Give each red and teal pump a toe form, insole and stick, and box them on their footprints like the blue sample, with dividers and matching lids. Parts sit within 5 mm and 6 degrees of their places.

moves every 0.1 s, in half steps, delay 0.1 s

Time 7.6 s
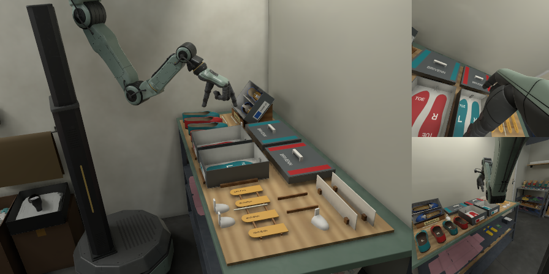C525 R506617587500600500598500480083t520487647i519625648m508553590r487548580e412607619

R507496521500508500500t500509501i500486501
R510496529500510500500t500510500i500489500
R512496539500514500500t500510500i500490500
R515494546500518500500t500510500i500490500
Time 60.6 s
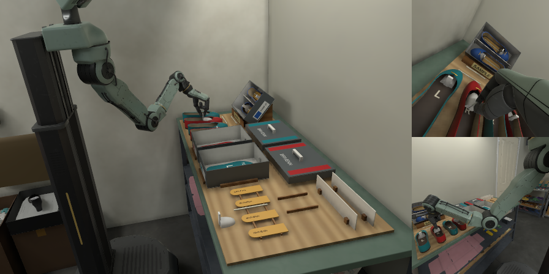C525 R484672704503600498600497507000t520547649i522567651m508553578r487551569e415647628

R533508507
R533504507
R527504504
R517502504
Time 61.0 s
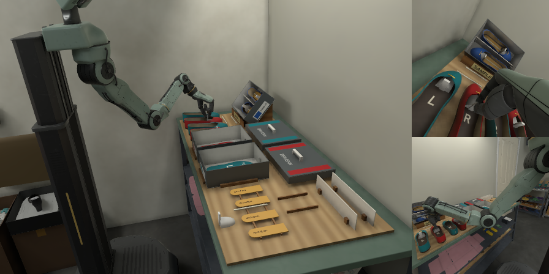C525 R490674705503600498600497507000t520547649i522567651m508553578r487551569e418645629

hold
R502500500
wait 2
R500500498
R499500496500502500500
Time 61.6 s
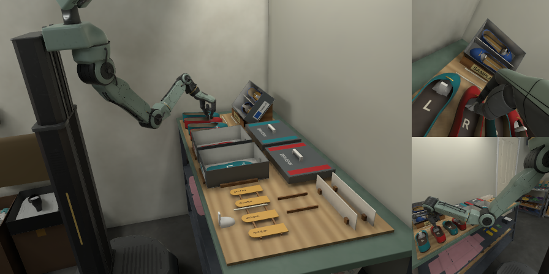C525 R493674706503600498600497507000t520547649i522567651m508553578r487551569e419644630

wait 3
Rt501504499i501496499
R502500500t500499500i500499500
Ri500501500
Rt500499500
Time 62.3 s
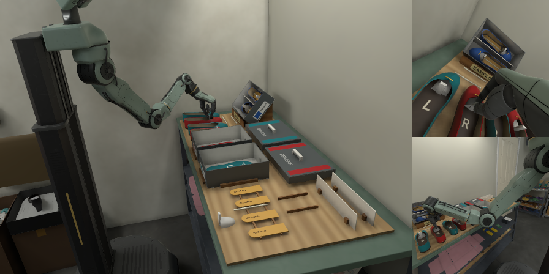C525 R493674705503600498600497506000t519546649i522568651m508553578r487551569e419644630

Ri500501500
R500498500t501499500i500501500
R499484496t500495500i499505500m500500501r500500501
R500466490t500494499i499505499m500500502r500498505
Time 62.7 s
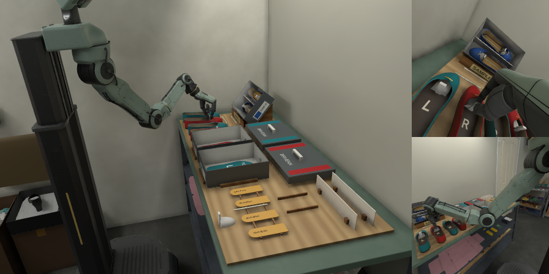C525 R493674705503600498600497506000t520544649i522569651m508553578r487551569e420644630

R502454473i500503500m500497505r500499506
R500454449t500498500i500501500m500499509r500499507
R501466415r500499506
R503478386500498500500
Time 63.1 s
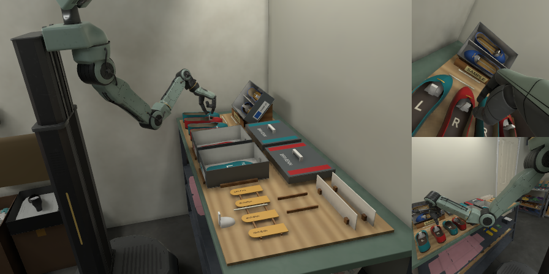C525 R493664697503600498600497506005t519539649i521573650m508551586r487549576e420648625

R504484370500498502500t500501500m500501502
R503486364m500500502
R503486364r500500501
R503486364
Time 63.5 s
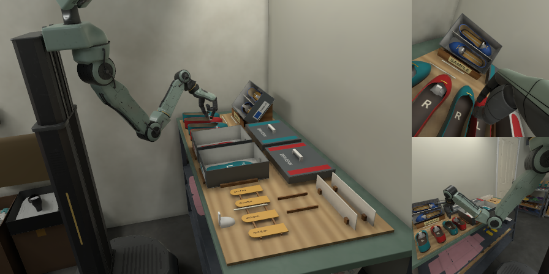C525 R494661672503600499600497507004t519539649i521573650m508552589r487549579e418655612

R503486364
R503488362
R503492362498498502500
R503498364
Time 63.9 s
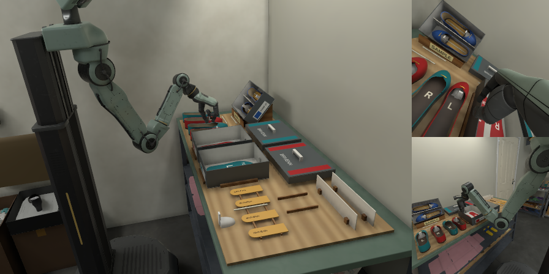C525 R494658639503600499600497507004t519540649i521573650m508552589r487549580e415663593

R504500366
R504500368500500500500
R503500374
R504500378
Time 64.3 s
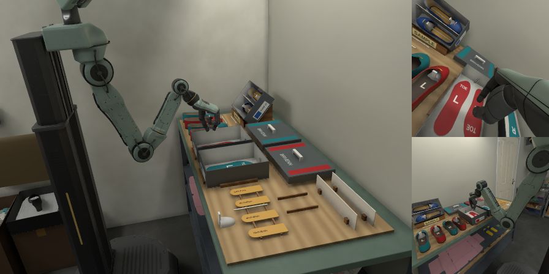C525 R495657613502600500600498508004t519540649i521573650m508552589r487549580e412665583

R502500382
R503500386498500500500
R503502388
R503500388
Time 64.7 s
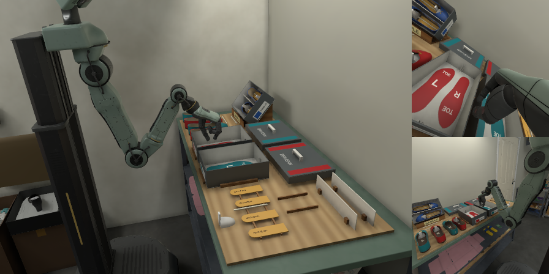C525 R495657584502600500600498509004t519540649i521573650m508552589r487549580e409667572

R503500386
R504500384
R504500384500500502500
R504502380500498502500
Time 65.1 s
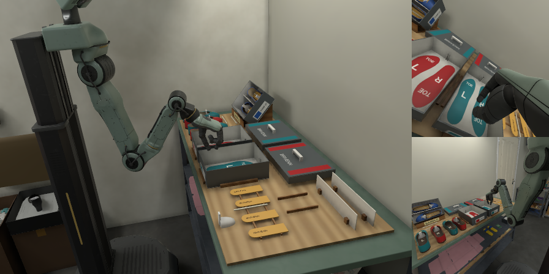C525 R496657562502600500600498509004t519540649i521573650m508552589r487549580e410666566

R503502372
R502506366
R503512364
R504518366
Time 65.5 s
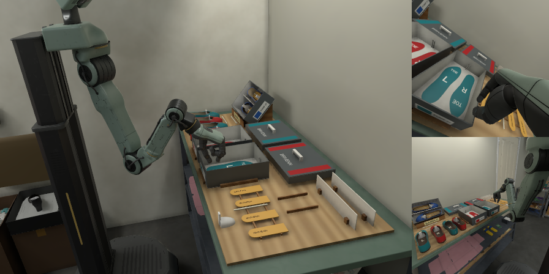C525 R496659530501600501599498510004t519540649i521573650m508552589r487549580e415663552

R504522368498500500500
R504522368
R504522368498500500500
R505526372
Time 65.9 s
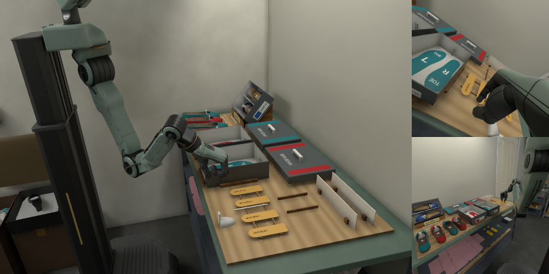C525 R497663500501600501599499510004t519540649i521573650m508552589r487549580e418658538

R504532382
R504532406498500500500
R503530443
R502522475
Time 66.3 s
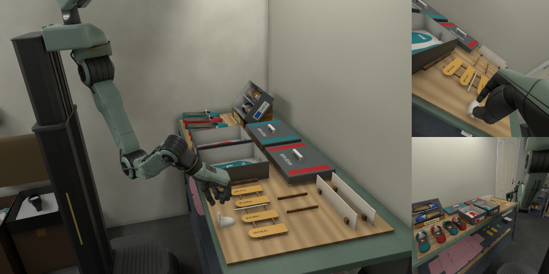C525 R497670477501600502599499511004t519540649i521573650m508552589r487549580e420652527

R501510494
hold
hold
hold
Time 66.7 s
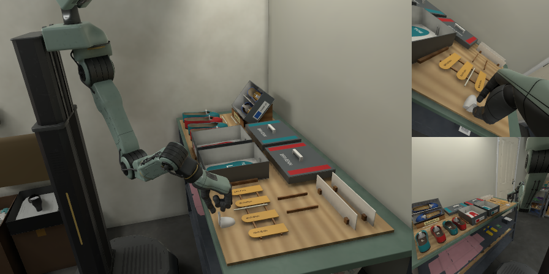C525 R497672475501600501599499511004t519540649i521573650m508552589r487549580e420653527

hold
R502500502
hold
hold
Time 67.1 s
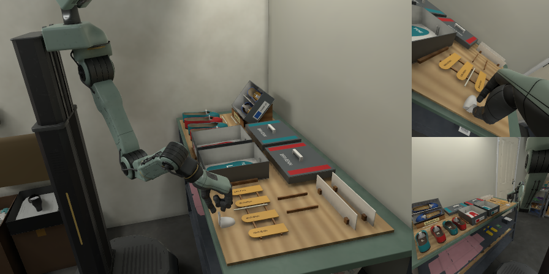C525 R497672475501600501599499511004t519540649i521573650m508552589r487549580e420653527

hold
R502510500
R504520501498498500500
R504522501
R502516500
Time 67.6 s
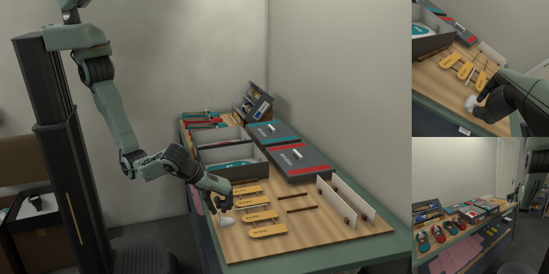C525 R498675475501600500599499512004t519540649i521573650m508552589r487549580e420653528

R500510500
hold
hold
hold
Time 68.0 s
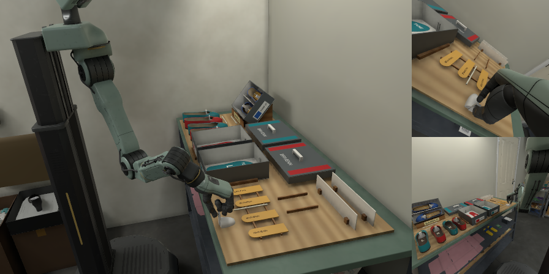C525 R498677475501600500599499512004t519540649i521573650m508552589r487549580e419653529

Rt500504500i500496500
Rt500506500i500494500
Ri501494500
Rt500505500i501494500
hold
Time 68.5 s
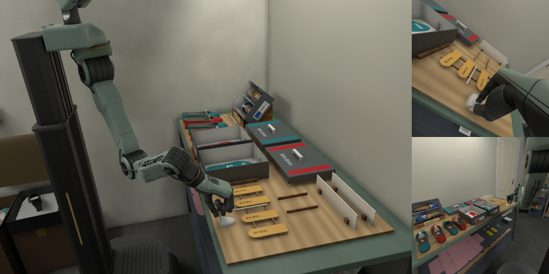C525 R498677475501600500599499512000t519545649i522568651m508552589r487549580e419654529

Rt501504498i501495498m500500499r500500499
Rt501507497i501493497m500500496r500500496
hold
Rt501508498i501492498m500500496r500500496
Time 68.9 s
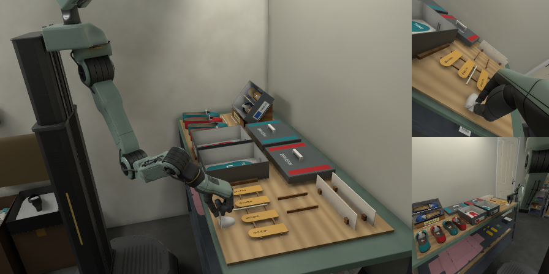C525 R498677475501600500599499511000t520546648i522566650m508552586r487549577e419654529

Rm500500496r500500497
Rm500500496r500500497
Rm500500496r500500497
Rm500500497r500501497
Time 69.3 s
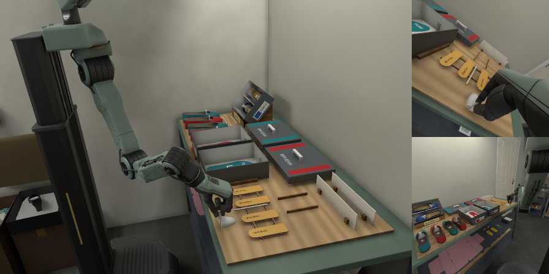C525 R498677475501600500599499511000t519545649i522566651m508552581r487549573e419654529

R501492504
R503478508m500501498r500501498
R508460525
R516446550
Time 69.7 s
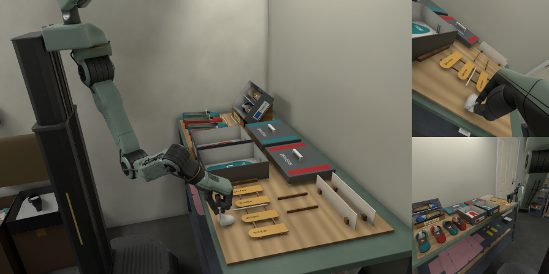C525 R499672478501600500599499511000t519546649i522566651m508553578r487550570e420653529

R522444580
R526450603
R528456617
R527458621
